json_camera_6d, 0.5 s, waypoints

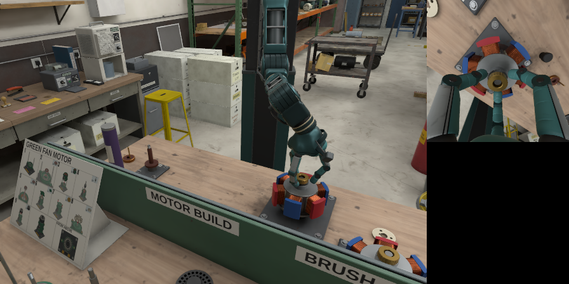R 253 101 819, 2 88 47, -97 -11 24, 45, tips 0 -31 153, 26 15 153, -27 15 153. Base. Camera 1383, -3 -88 -47
{"arm": {"position": [0.253, 0.101, 0.819], "rotation": [-0.259, 0.462, -0.848, -0.966, -0.106, 0.237], "gripper": 0.045, "thumb": [0.000, -0.031, 0.153], "index": [0.026, 0.015, 0.153], "middle": [-0.027, 0.015, 0.153]}, "base": [0.000, 0.000, 0.000]}

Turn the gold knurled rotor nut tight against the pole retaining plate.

{"arm": {"position": [0.253, 0.101, 0.817], "rotation": [0.722, 0.313, -0.617, -0.691, 0.355, -0.630], "gripper": 0.034, "thumb": [0.000, -0.025, 0.153], "index": [0.022, 0.012, 0.153], "middle": [-0.022, 0.012, 0.153]}, "base": [0.000, 0.000, 0.000]}
